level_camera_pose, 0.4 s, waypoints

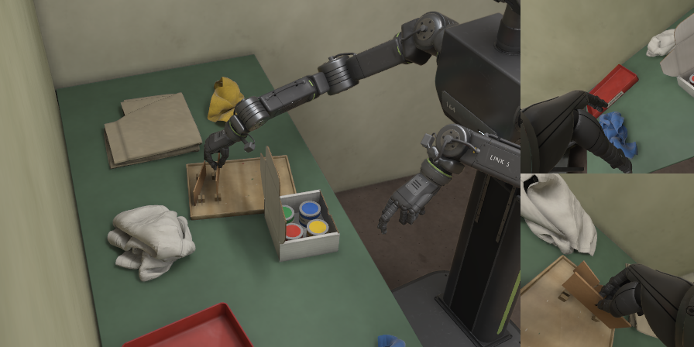R -123 1272 1455, 0 100 9, -100 0 -1, 0, tips 13 34 104, 20 45 106, 5 45 105, -8 34 49, -18 34 44. L 290 1050 1026, 0 100 0, 89 0 46, 81, tips 13 11 103, 20 -89 104, 5 -90 105, -9 -33 56, -18 -33 50. Base. Camera 1371, 0 67 74, 100 0 0
R469818614500600509400500499000t500500500i500500500m500500500r500500500l500500500 L573762507500600500589500546081t500500500i500500500m500500500r500500500l500500500 B500500500

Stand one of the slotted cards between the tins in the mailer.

R483807617497600507407500463000t501511496i498493498m500494497r500501499l500501499
